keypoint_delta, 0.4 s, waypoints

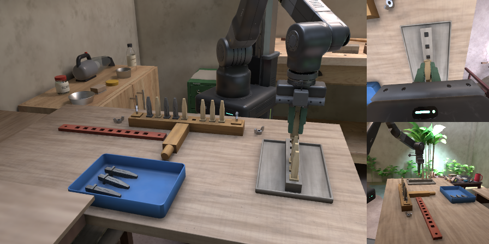R 273 359 724, 0 100 0, 96 0 -28, 13. Base. Camera 469, -2 41 91, 100 4 0

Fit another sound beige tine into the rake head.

R455430544512500491488500509
